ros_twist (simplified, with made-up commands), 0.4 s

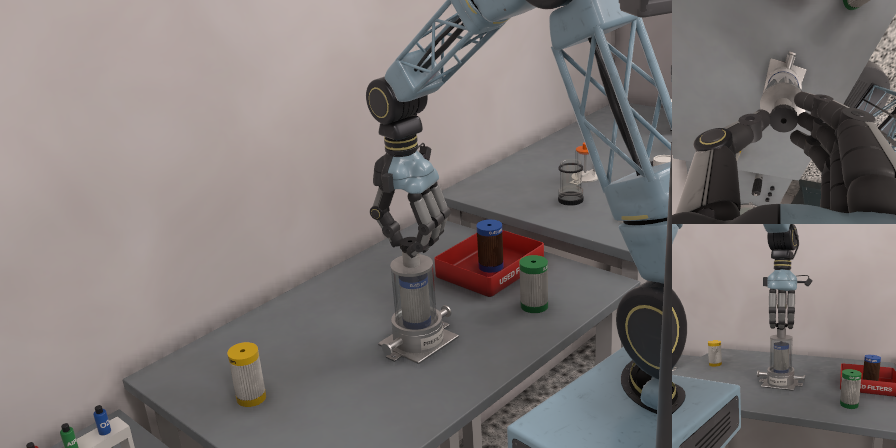R 647 -34 231, -1 0 -100, -95 -31 1, 35, tips 0 -30 176, 30 21 177, 0 29 179, -30 21 177. Camera -479 936 966, 74 -53 -42, -62 -78 -11

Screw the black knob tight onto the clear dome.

twist: {linear: {x: 0.001, y: 0.000, z: 0.000}, angular: {x: 0.02, y: 0.00, z: 1.67}}
gripper: {position: 0.050}
thumb: {thumb_x: 0.000, thumb_y: -0.027, thumb_z: -0.001}
index: {index_x: 0.000, index_y: 0.026, index_z: 0.003}
middle: {middle_x: 0.000, middle_y: 0.013, middle_z: -0.001}
ring: {ring_x: 0.000, ring_y: 0.026, ring_z: 0.003}
